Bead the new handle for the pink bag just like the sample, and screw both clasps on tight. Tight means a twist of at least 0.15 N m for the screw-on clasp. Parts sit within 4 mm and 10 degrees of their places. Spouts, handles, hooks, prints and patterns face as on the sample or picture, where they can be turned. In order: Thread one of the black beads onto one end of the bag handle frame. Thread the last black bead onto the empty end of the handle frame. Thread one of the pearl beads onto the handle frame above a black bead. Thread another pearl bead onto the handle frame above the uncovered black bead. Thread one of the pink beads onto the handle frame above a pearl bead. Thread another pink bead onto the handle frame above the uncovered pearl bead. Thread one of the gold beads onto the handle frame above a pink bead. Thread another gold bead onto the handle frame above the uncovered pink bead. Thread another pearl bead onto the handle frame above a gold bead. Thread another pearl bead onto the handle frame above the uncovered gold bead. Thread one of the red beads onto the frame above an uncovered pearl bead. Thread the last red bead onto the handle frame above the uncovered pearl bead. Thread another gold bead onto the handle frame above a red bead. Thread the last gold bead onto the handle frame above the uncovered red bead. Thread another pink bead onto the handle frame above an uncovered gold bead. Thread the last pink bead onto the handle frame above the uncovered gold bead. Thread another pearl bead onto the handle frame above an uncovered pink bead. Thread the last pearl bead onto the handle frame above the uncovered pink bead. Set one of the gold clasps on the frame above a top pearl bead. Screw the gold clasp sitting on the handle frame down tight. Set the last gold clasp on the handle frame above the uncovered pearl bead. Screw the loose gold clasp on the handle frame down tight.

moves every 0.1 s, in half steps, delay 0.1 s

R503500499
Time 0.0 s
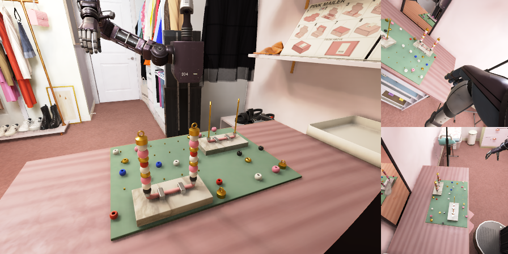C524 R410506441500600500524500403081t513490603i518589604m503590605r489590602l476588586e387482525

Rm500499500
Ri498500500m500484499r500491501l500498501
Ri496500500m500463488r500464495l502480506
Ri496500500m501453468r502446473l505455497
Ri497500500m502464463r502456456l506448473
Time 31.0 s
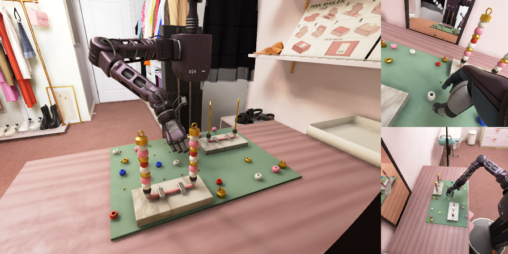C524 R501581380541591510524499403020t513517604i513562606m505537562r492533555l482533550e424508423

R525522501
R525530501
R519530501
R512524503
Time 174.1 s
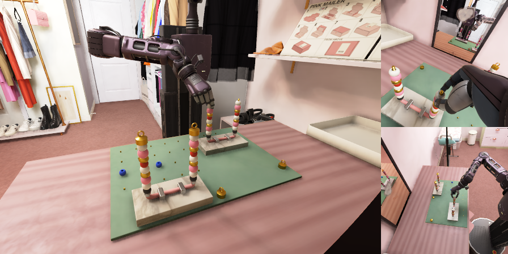C524 R518548402539591516540500408008t513524604i513552606m506538553r492536547l482535543e424500424

R498502499t500498500i499502500
R496502499t501496500i500504500
R488504491499498502500t500490500i500510500m500500502r500500501l500500501
R479506481m500499505r500499504l501498502
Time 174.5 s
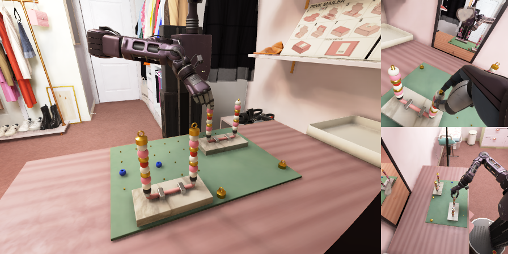C524 R517548402539591516540499408012t513522605i512555606m506538553r492536547l482535543e424500424

R481514460497494507500t499495500m499498506r500499503l500498504
R492524443495488513500t499499500m499499506r500499505l500499503
R523534436491484518500m499500504r500499504l500500502e549490468
R555542438489482522500m500500503r500499504l500501503
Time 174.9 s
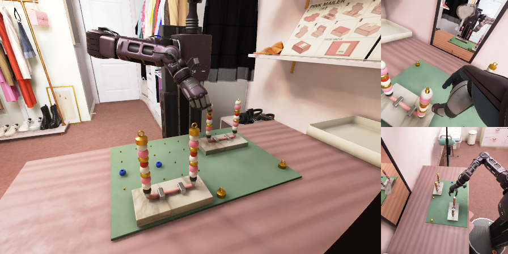C524 R514552392532593516546500411023t513515605i513564606m505536560r492534552l482533546e426500422

R582542450488482521500
R597542465488482519500
R606538475487486516500r500500501l501499502
R607538480488490515500e624512469
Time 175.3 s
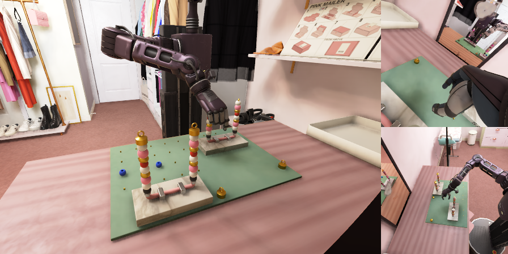C524 R529561383517598512557501417023t513515605i513564606m505536562r492534555l482534549e448501412

R609538480489492513500e624512480
R607538480489494511500
R608538478489496511500
R606540477490496509500
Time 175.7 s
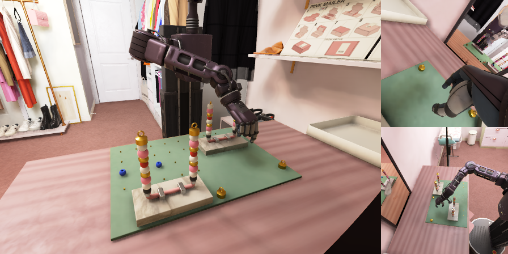C524 R550569378507600506561501421023t513515605i513564606m505536562r492534556l482533550e473504410

R601538479492498510500
R591534482493498508500
R572524487493498506500
R549516491
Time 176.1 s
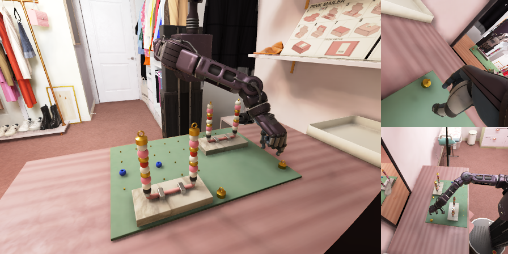C524 R569576373501600502563501422023t513515605i513564606m505536562r492534556l482533550e495512415

R525508497496500500500
hold
hold
hold
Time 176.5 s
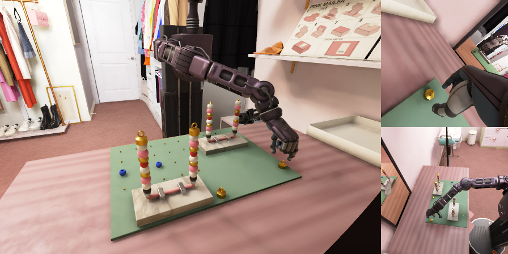C524 R573578372500600500563500422023t513515605i513564606m505536562r492534556l482533550e500514417

R506508502
R512520503
R516532504
R513540505
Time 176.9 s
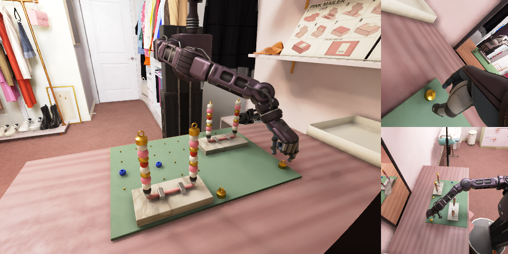C524 R575581372500600500563500422023t513515605i513564606m505536562r492534556l482533550e502517419

R509538504
R507530505
R503516503
hold
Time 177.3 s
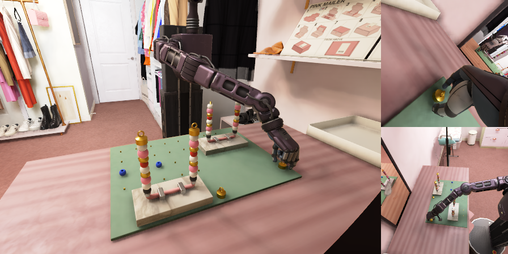C524 R576588372500600500563500422023t513515605i513564606m505536562r492534556l482533550e505522421

hold
hold
Rt500506500i500493500
hold
Ri500492500
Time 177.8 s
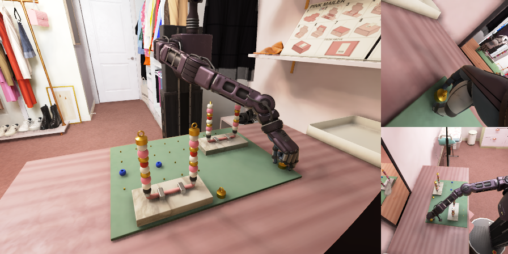C524 R576588372500600500563500422017t513519605i513560606m505536562r492534556l482533550e506522421

Rt500505500i500492500
Rt500505500i501492500
Rt500502500i500496499
Rt500505499i501492498r500500499l500500499
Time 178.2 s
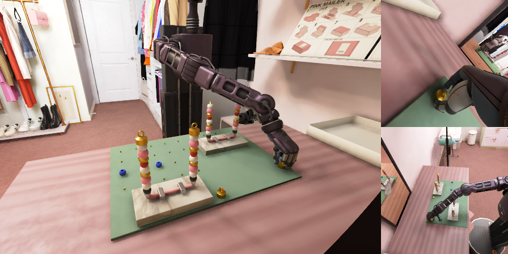C524 R576588372500600500563500422012t513521605i513555607m505536562r492534556l482533550e505522421

Rt501510497i502489496m500500498r500500498l500500498
Rm500500497r500500497
R501496503t501507498i501493498l501500498
R501486503t501505499i500495499m500500497r500500498l500500498
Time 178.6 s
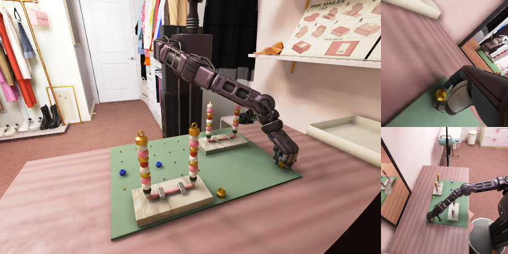C524 R576588372500600500563500422011t513521605i513553606m505536560r492534553l482533548e505522421

R498470506500498500500t501506499r500500498e490472487
R489452513500494500500
R476434527500488500500t500506499r500501499l500501499
R464420542500482500500
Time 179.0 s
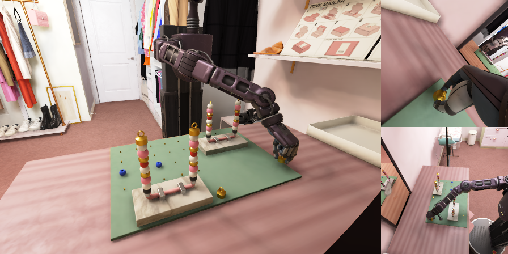C524 R575580375500600499566500425012t513521605i513554606m505536558r492534551l482533547e499514417

R453414555500478500500
R448416561502474501500t500507498i501492498m500501499r499501499e413430475
R445420564502472501500t501508498m500501498l500500499e416430484
R445420564502468501500t501509498i501491497m500500498r500501498l500501498
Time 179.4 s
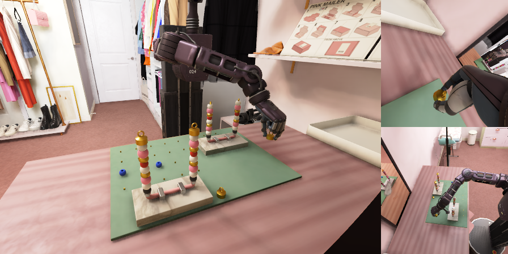C524 R564563386500600499578499437012t513521604i513554606m505537557r491535550l482534546e482500411

R445420562502468501500t501510498i502490497m500500498
R445418562502468501500m500500498r500501498l500501498
R446418567500466500500m500500498r500501498
R451428571499468502500m500501498
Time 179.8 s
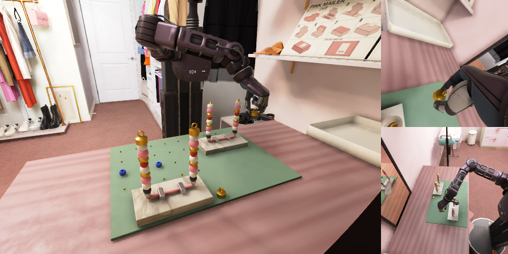C524 R553547398500600499590499455012t513521604i513553606m505537554r492536548l482535544e466490412

R455442577501470503500e441464513
R466464570502476501500e459474512
R481484559502484501500
R494498538502492501500
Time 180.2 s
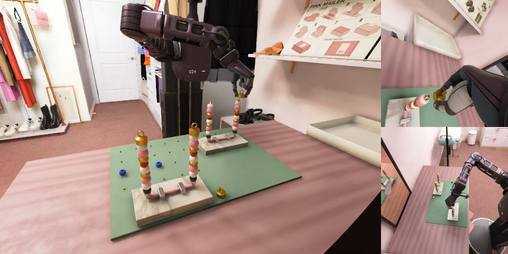C524 R546539411500600499596499471012t513521604i513553606m505538553r492536547l482535543e457484414

Rt501507498i500493498
R502500505500498500500t501505499i500495499m500499502r500499501l500499501
R501500503m500499503r500499502l501499502
hold
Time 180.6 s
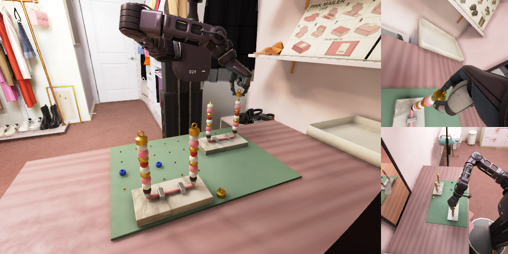C524 R545540413500600499596500472012t513521604i513554606m505537554r492535548l482534544e457485414

Rm500500502r500500502
R504502501
R506506502
R504510501
R501512503
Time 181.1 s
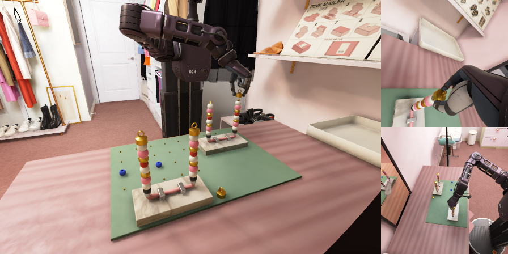C524 R546540413500600499596500472012t513521604i513554606m506537556r492535550l482534545e457485414

R501512503
R501510503
R501510503
R501510503
